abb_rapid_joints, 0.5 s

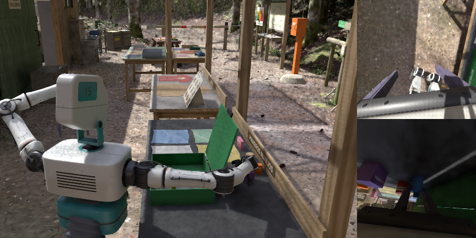R joints 82 87 -92 72 -35 55 -74, 529 -523 46, 64 49 -60, -60 80 1, 37. L joints 150 50 -119 101 -51 103 -105, 380 270 258, 0 0 -100, 50 -87 0, 128. Torso joints 233. Base. Camera -1057 -645 903, 92 22 -33, 24 -97 1
T_ROB_R: MoveAbsJ [82.2,87.2,-92.4,71.8,-35.5,54.6,-74.1], vmax, fine, tool0;
T_ROB_R: g_MoveTo 37.3;
T_ROB_L: MoveAbsJ [150.0,49.6,-119.1,100.7,-51.3,102.9,-104.5], vmax, fine, tool0;
T_ROB_L: g_MoveTo 128.0;
Set_torso [232.9];
Set_base [0.0,0.0,0.0];

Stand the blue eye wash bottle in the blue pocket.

T_ROB_R: MoveAbsJ [82.9,93.1,-90.1,70.5,-35.5,62.3,-76.2], vmax, fine, tool0;
T_ROB_R: g_MoveTo 34.5;
